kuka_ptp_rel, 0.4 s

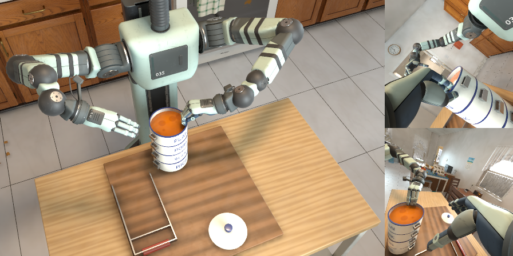R joints 154 66 59 93 55 -57 -63, 432 -250 348, -18 50 -85, 75 63 21, 81, tips 13 -10 103, 18 89 104, 3 90 105, -11 90 102. L joints 121 37 63 109 -2 -42 -84, 387 -36 221, -14 -48 -86, 27 82 -50, 0, tips 14 -32 103, 17 -46 106, 2 -43 106, -11 -47 101. Torso joints 695. Base. Camera 1158 -342 1239, -56 24 -79, 38 92 1

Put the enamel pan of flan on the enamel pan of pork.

L: GRIP(11.6)
L: SET_thumb({thumb_x -0.2, thumb_y 8.4, thumb_z 0.4})
L: SET_index({index_x 0.1, index_y -7.9, index_z -0.8})
L: SET_middle({middle_x 0.3, middle_y -9.0, middle_z -0.4})
L: SET_ring({ring_x -0.2, ring_y -7.1, ring_z 0.3})
